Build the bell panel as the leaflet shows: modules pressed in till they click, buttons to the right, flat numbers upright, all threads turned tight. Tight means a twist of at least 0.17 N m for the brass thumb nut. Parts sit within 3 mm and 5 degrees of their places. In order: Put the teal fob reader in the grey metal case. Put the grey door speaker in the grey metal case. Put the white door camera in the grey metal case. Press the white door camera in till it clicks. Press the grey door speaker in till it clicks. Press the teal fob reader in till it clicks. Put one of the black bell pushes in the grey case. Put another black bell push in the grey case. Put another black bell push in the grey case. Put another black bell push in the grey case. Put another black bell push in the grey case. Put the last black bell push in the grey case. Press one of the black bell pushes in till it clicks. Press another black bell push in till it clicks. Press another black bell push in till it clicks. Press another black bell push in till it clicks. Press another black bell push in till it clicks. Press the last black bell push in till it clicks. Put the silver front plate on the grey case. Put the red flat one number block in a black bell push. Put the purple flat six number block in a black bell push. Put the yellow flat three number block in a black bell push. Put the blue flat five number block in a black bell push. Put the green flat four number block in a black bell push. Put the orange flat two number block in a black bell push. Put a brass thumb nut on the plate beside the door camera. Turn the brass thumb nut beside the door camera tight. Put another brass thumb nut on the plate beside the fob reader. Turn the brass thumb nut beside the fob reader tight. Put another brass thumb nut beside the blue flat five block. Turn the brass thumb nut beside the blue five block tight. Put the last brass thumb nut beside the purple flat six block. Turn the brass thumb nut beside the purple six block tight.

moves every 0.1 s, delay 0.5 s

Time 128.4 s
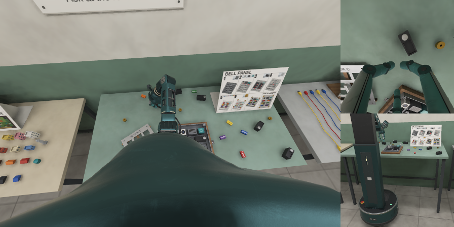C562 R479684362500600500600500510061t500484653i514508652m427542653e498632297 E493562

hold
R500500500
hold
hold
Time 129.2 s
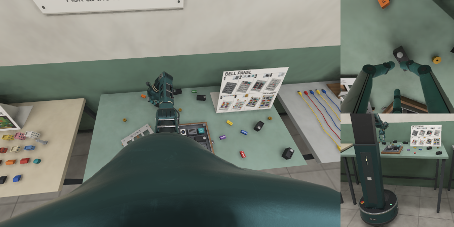C562 R476689371500600500600500510061t500484653i514508652m427542653e496623308 E493562

Ri510506500m521488506
Ri512507501m521488505
Ri514508501m521488503
Rm521488500
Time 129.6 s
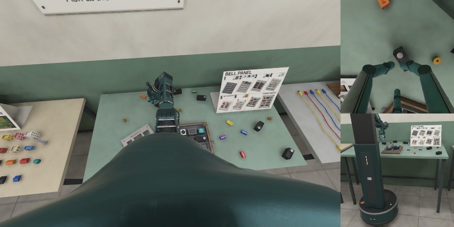C562 R476690371500600500600500510061t500484653i514508652m427542653e496623308 E493562

Rm521488499
Rm518489497
Rm514492497
Rm509495496
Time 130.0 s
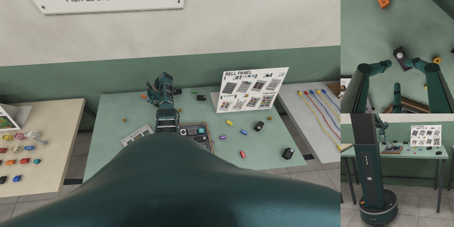C562 R476690371500600500600500510061t500477653i528516653m448530658e496623308 E493562

Rm506497497
hold
R501501500
R503506500
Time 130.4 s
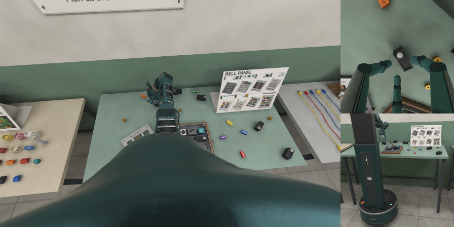C562 R476690371500600500600500510049t500476653i536521653m472516656e496623308 E493562

R504511501500501500500
R504514501
R502514501
R501511501
R501508502
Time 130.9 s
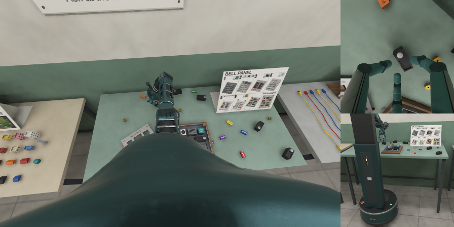C562 R476690371500600500600500510043t500476653i537521653m479512653e496623308 E493562

hold
hold
hold
hold
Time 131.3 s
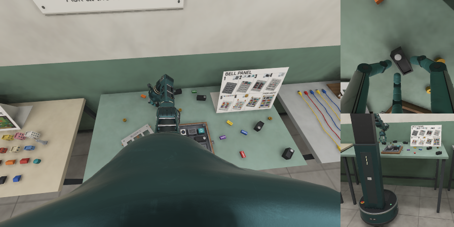C562 R477695371500600500600500509043t500476653i537521653m479512653e497621309 E493562

R500500500
hold
hold
Ri490495500
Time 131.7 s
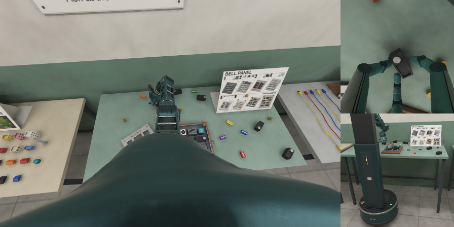C562 R478697372500600500600500509043t500476653i537521653m479512653e497620311 E493562

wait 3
Ri497498499
Ri495497498m501499499
Ri494497497m501499498
Ri493496498
Rt500501499i493496498m502499498
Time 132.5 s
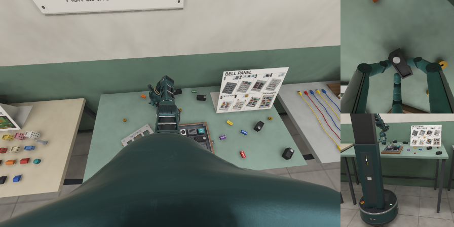C562 R478697372500600500600500509037t500476653i529517653m479512653e497620311 E493562

Rt500502499m502499499
Rm502499500
Rt500502499m503499501
R500498500
R500489500
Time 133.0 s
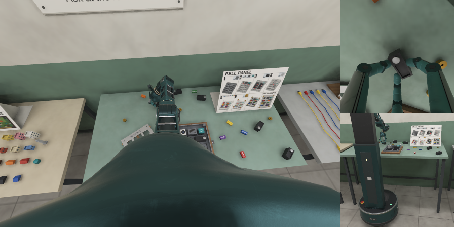C562 R478697372500600500600500509036t500476653i527516652m479512652e497620311 E493562

R500478500499499500500
R501465498500496500500
R504459495503490500500
R511470488510478500500
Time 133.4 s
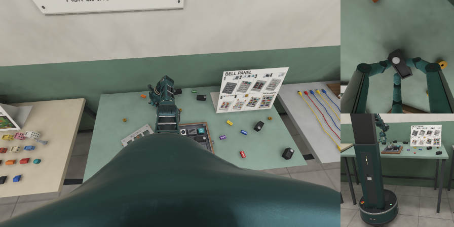C562 R478697372500600500600500509036t500476652i527516652m479512652e497620311 E493562

R518487484517467500500
R519500487524463499500
R518505495529465498500
R517505497530466496500
